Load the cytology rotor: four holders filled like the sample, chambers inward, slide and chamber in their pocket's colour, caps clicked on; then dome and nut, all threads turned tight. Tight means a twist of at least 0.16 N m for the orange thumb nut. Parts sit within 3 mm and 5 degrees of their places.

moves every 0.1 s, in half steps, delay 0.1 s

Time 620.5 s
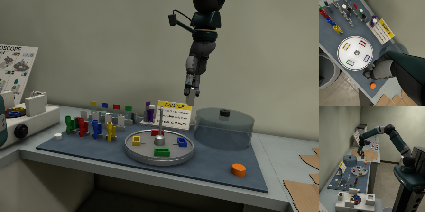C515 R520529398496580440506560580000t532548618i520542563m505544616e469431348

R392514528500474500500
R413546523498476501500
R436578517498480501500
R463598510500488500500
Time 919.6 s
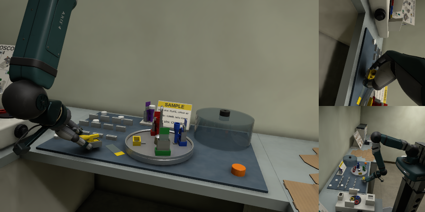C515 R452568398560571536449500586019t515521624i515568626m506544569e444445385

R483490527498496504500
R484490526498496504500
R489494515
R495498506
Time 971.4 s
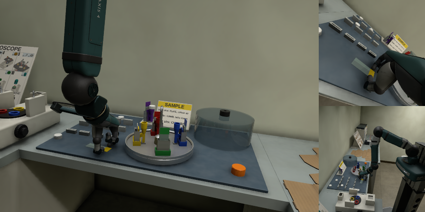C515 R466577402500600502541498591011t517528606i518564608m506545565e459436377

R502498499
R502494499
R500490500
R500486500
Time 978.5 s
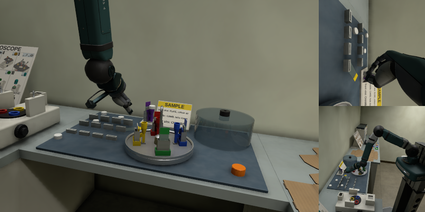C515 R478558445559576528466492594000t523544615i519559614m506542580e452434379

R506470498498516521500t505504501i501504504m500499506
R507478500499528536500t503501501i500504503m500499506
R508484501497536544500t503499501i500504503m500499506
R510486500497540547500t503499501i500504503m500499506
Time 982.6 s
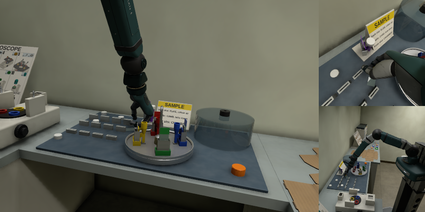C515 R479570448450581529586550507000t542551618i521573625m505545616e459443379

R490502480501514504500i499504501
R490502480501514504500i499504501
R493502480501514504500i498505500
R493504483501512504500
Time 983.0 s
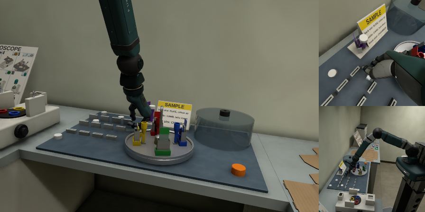C515 R477569445451580536585553499000t542551618i521574626m505545616e459440378

R495504489i498504499
Ri498504499
R498496501i499503499
R502486506i500502500
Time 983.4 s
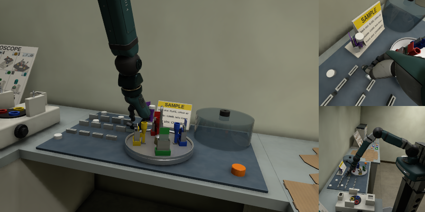C515 R477569443452579538584554496000t542551618i520575625m505545616e459438378

R502470506i502500501
R501460502i501498501
R500456500i501497500
R500460500i500498500
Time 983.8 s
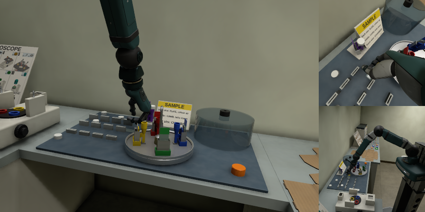C515 R477563444452579538584554496000t542551618i521576625m505545616e458435377

R500476500
hold
hold
hold
hold
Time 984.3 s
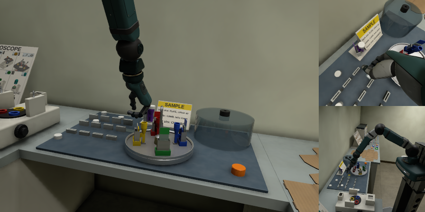C515 R477559444451579538584554496000t542551618i521574625m505545616e457430375

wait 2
Rt500495503i500502501m500498496
Rt492475509i498511502m501493480
Rt482455509i495526500m501497464
Rt476446503i495528497m501500467
Rt483460498
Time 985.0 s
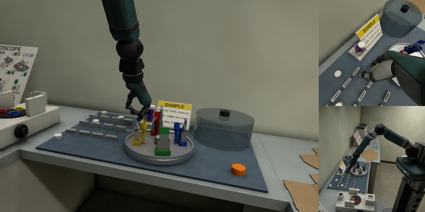C515 R477559444451579538584554496017t536530626i519586628m506538596e457430375

Rt488476496m500502494
Rm500502497
Rm500502497
hold
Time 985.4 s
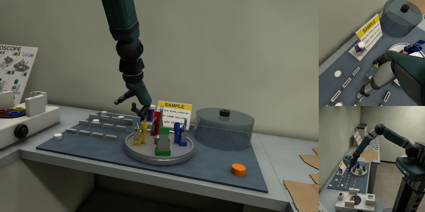C515 R477559444451579538584554496068t516489623i516601625m506543576e457430375

R502498499500492497500t499512501i499489500
R508498494501478492500t499516500
R513500493503464483500t500514498
R514500492504452478500t500510493i500491489
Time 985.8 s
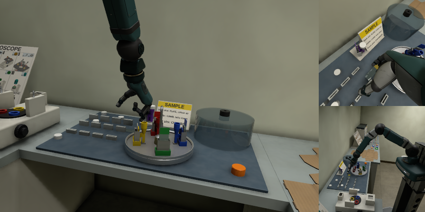C515 R478559443451581533587550505052t515501624i515591626m506544574e458430375

R513502493504446475500t501511486i501488483
R509506496503446473500t500511485i501489484
R506510498502448472500t501512488i501491490
R503510498503448470500t500505496i499500500
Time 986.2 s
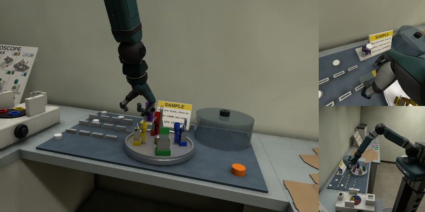C515 R481560441458589517585533540031t516515610i516578609m506544574e459430374

R502510499502448469500t500509497i501493498m500500498
R500512500502448469500t500503499i500498499m500499500
R498514501501448467500t501509497i502489495m500500498
R498514501500450466500t501500500i500499500m500500501
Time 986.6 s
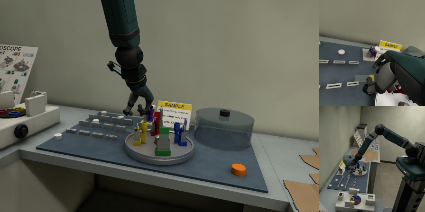C515 R482562441475597505569514571020t516522606i517572607m506543573e460431375

R497514500500452466500t500502499i500495499m500501500
R497516500501454467500t501508498i502490498m500500498
R496518501500462473500t500499501i500502501m500500501
R498522501499476481500t500497501
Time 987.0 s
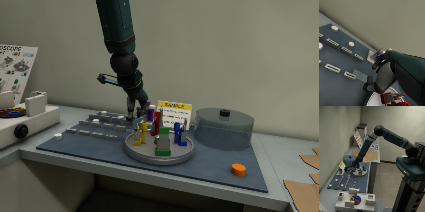C515 R483566441499600500542500591011t517528605i518564605m506544572e459434376

R500520500500488490500
R500510500
hold
R498500501500500500500
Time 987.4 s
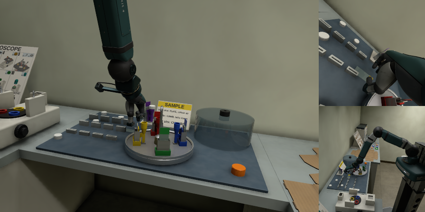C515 R483569441505600501534498594019t517523606i517571608m506544574e459437377

R500500500
hold
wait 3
R500512500
R500524500499498498500
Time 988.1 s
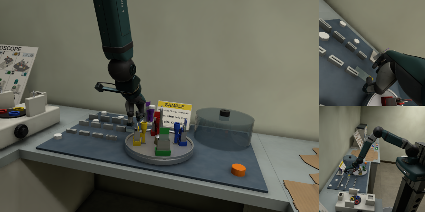C515 R483569441505600501534498594019t517523606i517571608m506544574e459437378

R500530500499496498500
R500528500499496498500
R500520500
R500516497
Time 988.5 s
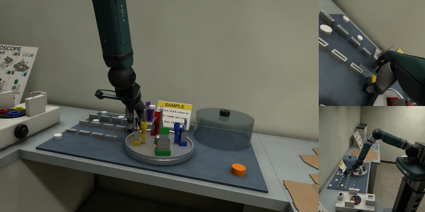C515 R483575441507600500532498595019t517523606i517571608m506544574e459442379

hold
R500502500
hold
R500500500
hold
R500502500
R500504500
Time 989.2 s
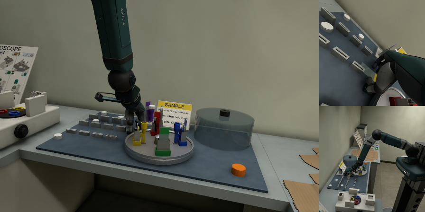C515 R483577441507600500532498595019t517523606i517571608m506544574e460444379

R500506500
R500506500
hold
Ri499500501
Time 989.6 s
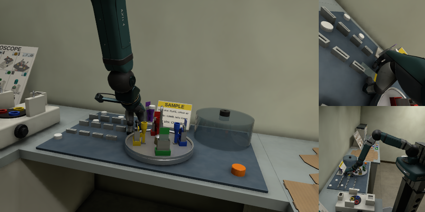C515 R483577441507600500532498595019t517523606i517571607m506544574e460444380

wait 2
Rt501505501i501496501
hold
Ri501495500
Ri500495500
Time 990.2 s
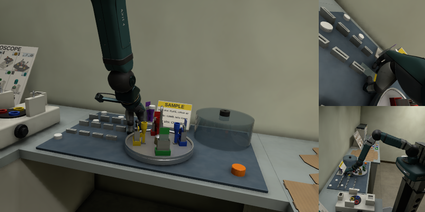C515 R483577441507600500532498595015t517526607i517568608m506544574e460444380

Ri500495500
Rt500498500i500495500
Rt500497500i501495500
Ri501495500
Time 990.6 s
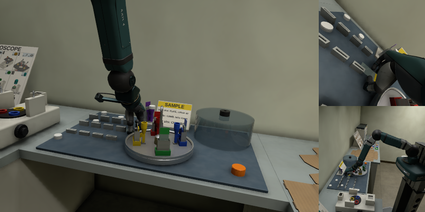C515 R483577441507600500532498595013t517526606i518563608m506544574e460444380

Ri501495500
R499506496i500495500
Rt500501500i499500500
R499508496t500503499i500498499m500500498
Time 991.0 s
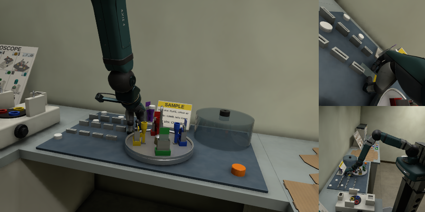C515 R483577441507600500532498595013t517524606i518560608m506544574e460444380

Rt500504499m500500497
Ri500496499
Rm500500497
Ri501496499m500500497
R500506497
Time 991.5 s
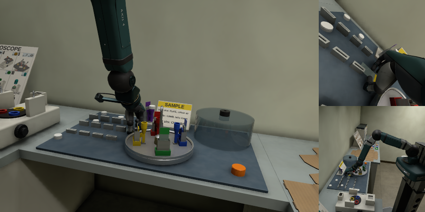C515 R483577441507600500532498595012t517526606i518562608m506544571e460444380

Rm500500497
hold
Rm500500497
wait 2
Rm500501498
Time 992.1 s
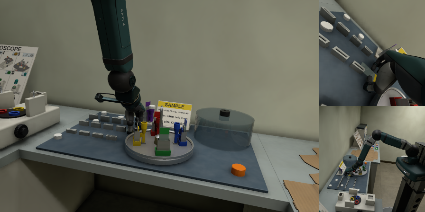C515 R483577441507600500532498595012t517526606i518562608m506544566e460444379

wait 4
R500504500
hold
R499502498
R500500497
R500496500
R500492500
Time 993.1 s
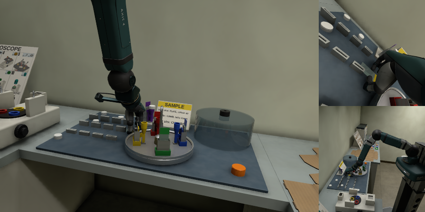C515 R483577441507600500532498595012t517526607i518562608m506545564e460444379

R500486500t500503499i500495499
R500482500
R500478500t501504501i500497501m500499510
R499486498t500504501i500497501
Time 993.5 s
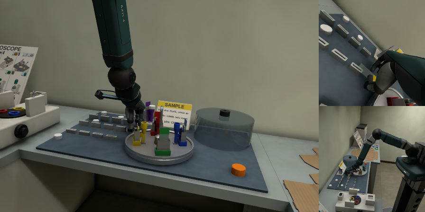C515 R483574441507600500532498595006t517529605i519557607m506545564e459441379

R500494500t500504501i500496501
Rt500505500i500496500
R500500500500500500500t500505500
R502500499501502502500t500496500i499511500
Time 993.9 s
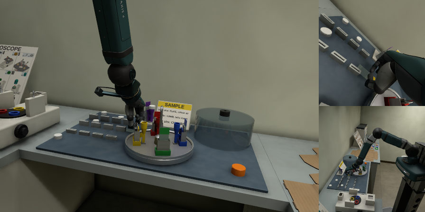C515 R483572440507600500532498595000t517534607i519553608m506543574e459440378

R507498500503512508500t500488501i498519500
R510498500505518511500
R507500500503514508500t500491501
R502500499t499497499
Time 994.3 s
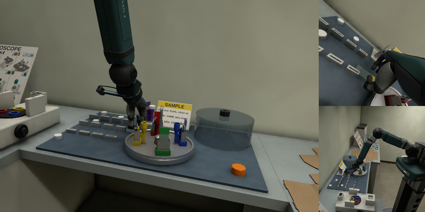C515 R484572441502600501539498592015t517526607i517568608m506544574e460440378

hold
hold
R500500500500500500500
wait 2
R500510500
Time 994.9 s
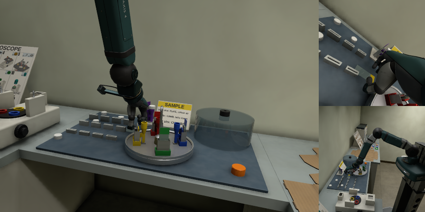C515 R484572440501600502541498591019t516523606i517571608m506544574e460440378

R500520500
R498522501
R497518500
R499510498
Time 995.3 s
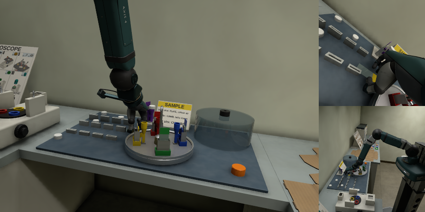C515 R484576441501600502541498591019t516523606i517571608m506544574e460443379

hold
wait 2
R500502500
R500504500
R500506500
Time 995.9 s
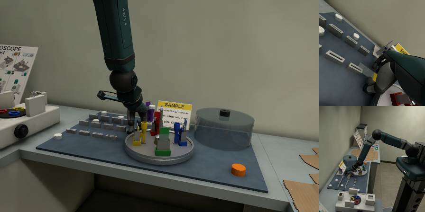C515 R484577440501600502541498591019t516523606i517571608m506544574e460444379

R500506500
hold
R499506498t500499500
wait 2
Rt501504501i500495501
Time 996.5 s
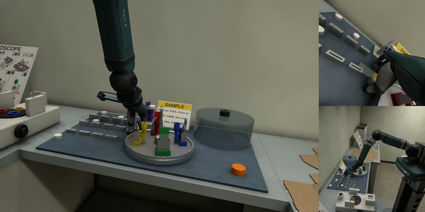C515 R484577440501600502541498591019t516523606i517571607m506544574e461444379

R499506498
hold
Rt501504500i501495500
Ri501495500
Rt500499500i501495500
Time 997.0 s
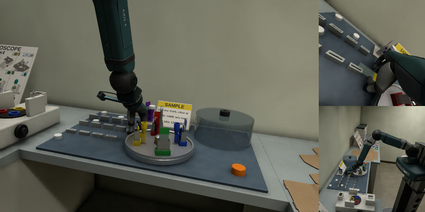C515 R484577440501600502541498591015t517525606i517567608m506544574e461444379

R500506500i500495500
Ri500495500
Ri500495500
Rt500499500i500495500
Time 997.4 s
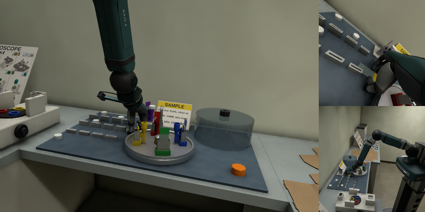C515 R484577441501600502541498591013t517525606i518562608m506544574e461444379

R498506497t500501500i500499500
Rt500504499i500498498m500500498
Rm500500497
Ri501496498
Rm500500497
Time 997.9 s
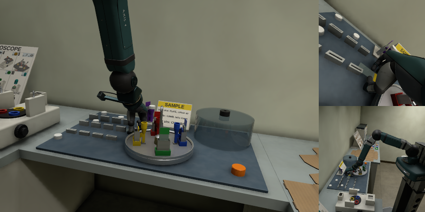C515 R484577441501600502541498591012t517526606i518562608m506544573e460444379

R500508500m500500497
hold
Rm500500497
R500506500
Rm500500497
hold
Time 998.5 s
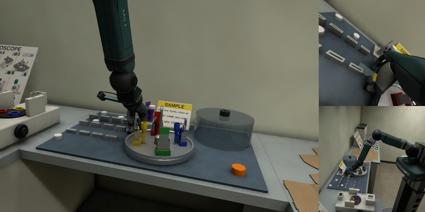C515 R484577440501600502541498591012t517526606i518562608m506544567e461444379

hold
Rm500501498
R500504500
hold
R499502498
hold
R500500500
R500498500
R500496500
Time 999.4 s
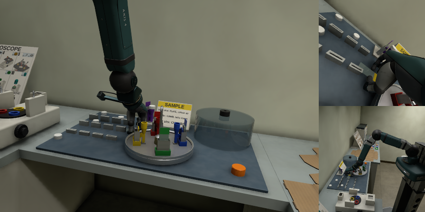C515 R484577440501600502541498591012t517526606i518562608m506545564e460444379

R500492500
R500490500
R500486500
R500484500
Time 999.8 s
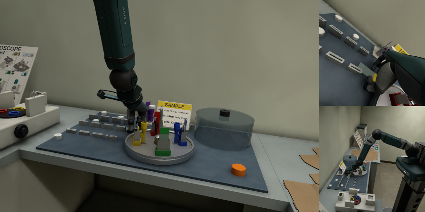C515 R484576440501600502541498591012t517526607i518562608m506545564e460443379

R500482500
R500480500
R500478500
R500478500
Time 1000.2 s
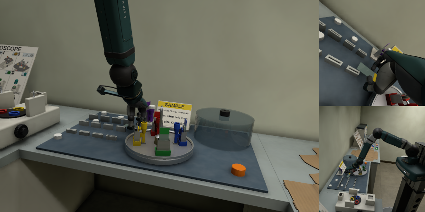C515 R484572440501600502541498591012t517526607i518562608m506545564e460439378

hold
R500494500
hold
hold
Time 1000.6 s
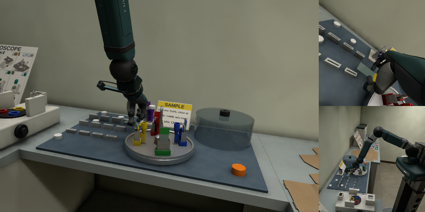C515 R484569440501600502541498591012t517526607i518562608m506545564e460437377

hold
R490500493
R481500484500498500500
R471500477500496500500
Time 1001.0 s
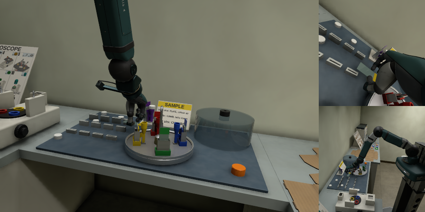C515 R482569439500600502541498591012t517526607i518562608m506545564e459436377

R463500470500496500500
R458500466500494500500
R458500466500494500500
R458500466499492498500
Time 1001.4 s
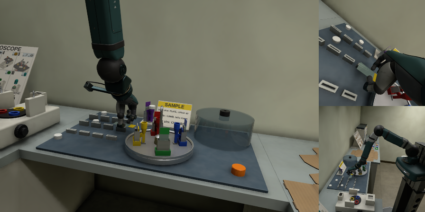C515 R475569433501600502538498593012t517526607i518562608m506545564e457434377

R458498466499492498500
R458498466500494500500
R458502466500494500500
R467514475
